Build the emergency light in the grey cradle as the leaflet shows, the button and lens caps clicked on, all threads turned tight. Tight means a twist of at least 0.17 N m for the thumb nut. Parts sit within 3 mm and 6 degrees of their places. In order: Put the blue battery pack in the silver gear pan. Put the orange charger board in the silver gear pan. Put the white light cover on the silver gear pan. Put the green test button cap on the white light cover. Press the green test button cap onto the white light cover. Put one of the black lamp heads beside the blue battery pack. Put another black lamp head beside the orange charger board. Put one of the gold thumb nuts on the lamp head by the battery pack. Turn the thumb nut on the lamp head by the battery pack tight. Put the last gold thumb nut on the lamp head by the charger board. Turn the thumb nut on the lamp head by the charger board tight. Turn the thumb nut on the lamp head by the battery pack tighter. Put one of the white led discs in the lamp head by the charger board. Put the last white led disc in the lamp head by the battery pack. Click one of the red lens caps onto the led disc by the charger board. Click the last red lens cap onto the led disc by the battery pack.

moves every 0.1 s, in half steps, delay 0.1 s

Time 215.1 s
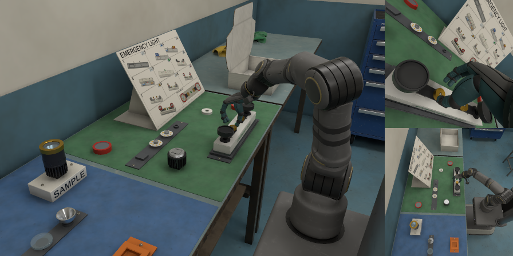C528 R535623497500600500427500569031t512518604i520561605m506561605e571557406

R385502524t501504500i500498500m500498500e501492560
R387512520t501512497i499493498m500493498e508492570
R400510518502502501500t500495501i501502500m500501500e502496565
R404506516m500502501e474504546
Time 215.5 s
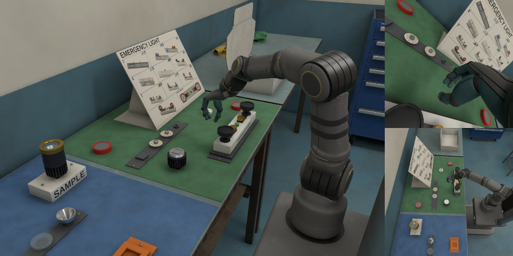C528 R518622500501600500429501570016t513527603i519555604m505556604e571556414

R391508519503504502500e423522526
R373516522
R362526523499504502500
R365530523
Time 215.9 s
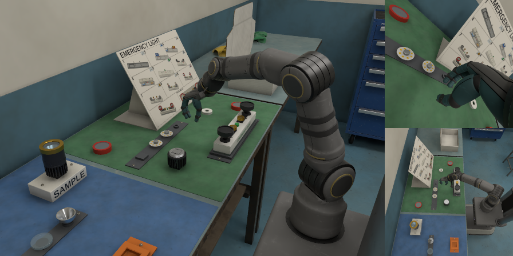C528 R501623502501600501430499571027t513520604i520559605m505559605e563558419

R388534519
R418536514499502502500
R453528508
hold
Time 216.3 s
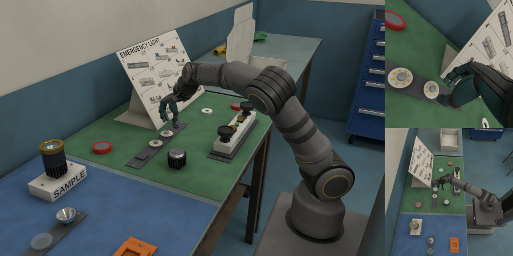C528 R484628505500600500431500572027t513519604i520559605m505559605e546567423

hold
hold
hold
R500516497
R499530494
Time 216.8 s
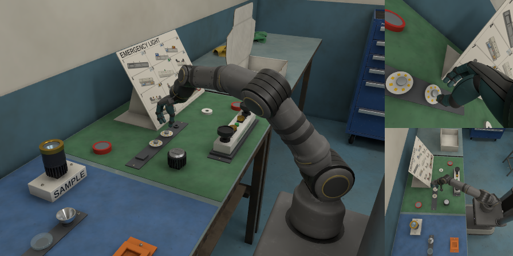C528 R482630506500600500431500573027t513519604i520559605m505559605e544569423

R499542492
R499540494t500503500i500498500m500497500
R501530498t500505500i500496500m500495500
R502518501t500505500m500495500
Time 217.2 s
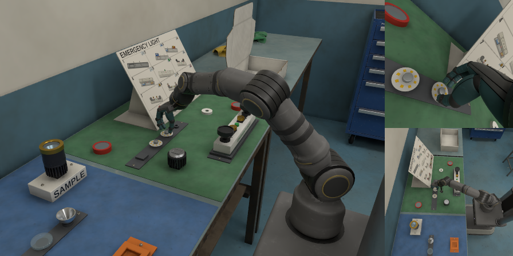C528 R482636504500600500431500573025t513521604i520558605m505558605e543570423

Rt500504500i500496500m500494500
R500500500t500504500i500496500m500494500
Ri500496500m500495500
Rt500504500i500496500m500495500
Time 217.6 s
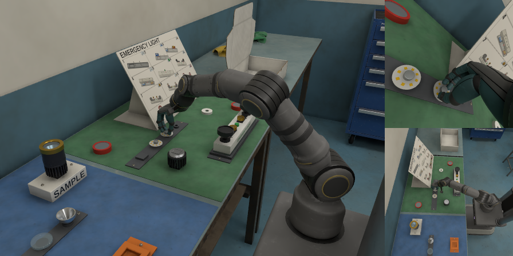C528 R482637505500600500431500573014t513526604i520553605m505551605e543570423

Rt500499500i500496500m500499500
Ri500496501
Ri500496500
Ri499494500
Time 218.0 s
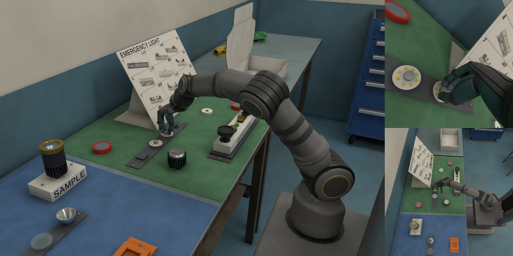C528 R482637505500600500431500573012t513525605i521549606m505550606e543570423

R499498502t500503499i499498499m500498499
R499492502t500508499i499497499m500496499
R505476491500498500500t501509498
R512450471501496498500t501507498m500498499
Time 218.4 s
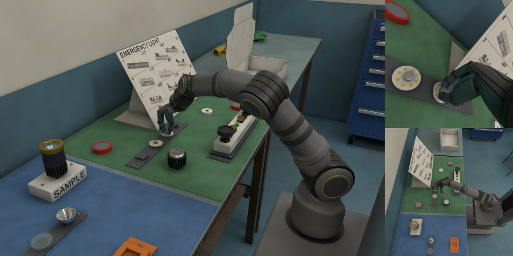C528 R482636505500600500431500573010t513525605i520547606m505548605e542570423

R523428445501494498500t501507498m500497498
R533412419500490500500t500508498i499496498m500496498
R543408404500488500500
R547406395500488500500t501509497i499495498m499495498e608450437
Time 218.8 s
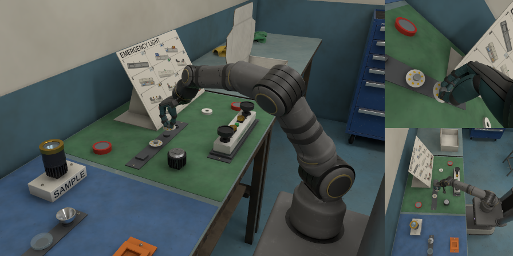C528 R485625496500600501429499570009t513526604i520547605m506549605e549565418

R549410393498488499500t501511497e603464434
R549412393498488499500e586482423
R549412393498488499500e568500411
R546408393498488499500e553514404
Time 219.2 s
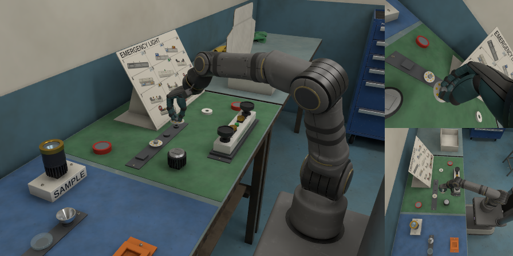C528 R493611479500600501424499565008t513527604i520547605m505548605e565559407

R542412401498488499500e542520411
R536422416498490499500
R525444439
R516468464500496500500
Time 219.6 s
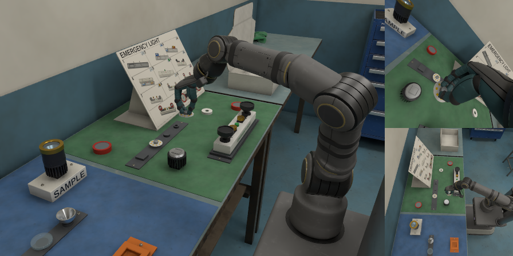C528 R500598464500600501420499560008t513527604i520547605m505548605e573561393

hold
hold
hold
R499500502498500499500
hold
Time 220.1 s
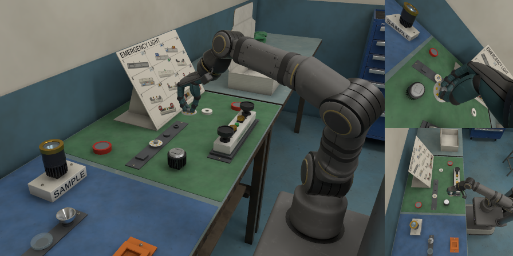C528 R501595461500600501420499559008t513527604i520547605m505548605e575562389

hold
hold
R502496501
R503490500500498500500e511496506
R507480495500496500500e523492510
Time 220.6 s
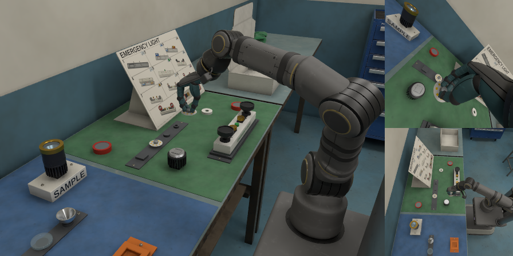C528 R501595461500600500420500559008t513527604i520547605m505548605e575562390

R509474492500494500500e535486520
R510468490500492500500e546482526
R513468493500492500500e551480535
R514472496500490500500e555480543
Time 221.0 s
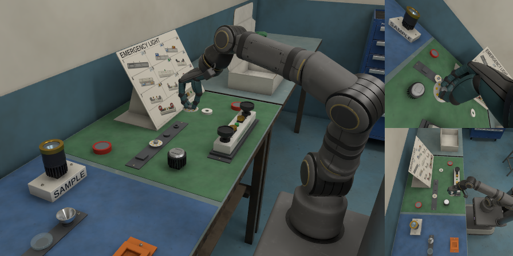C528 R502591459500600501418500557008t513527604i520547605m505548605e581560393

R512478501500490500500e554482551
R506488505498490499500e549484554
R503498510498490499500e542486556
R497510510498492499500e535488556
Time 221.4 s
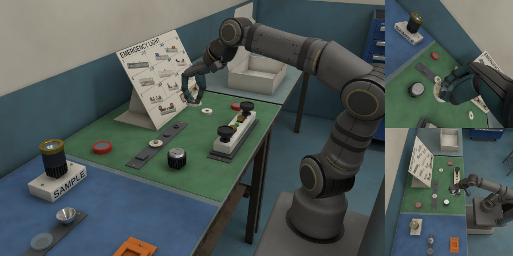C528 R504588459500600501415499553008t513527604i520547605m505548605e588557399

R493518512500492500500e529490554
R487526510500492500500e523492551
R485528509500492500500e515494545
R484530508500492500500e509496540
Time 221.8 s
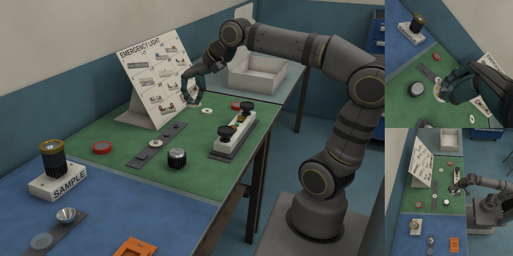C528 R504590460500600500413500549008t513527604i520547605m505548605e593556408

R485526506500494500500e505496532
R486522504500494500500t500510497m500494497e501498524
R490516503e500498516
hold
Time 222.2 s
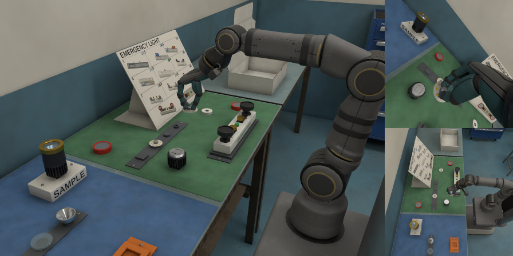C528 R501594461500600500411500546008t513527604i520547605m505548605e594555414

hold
hold
hold
R519506525500502500500
R539512551500506500500
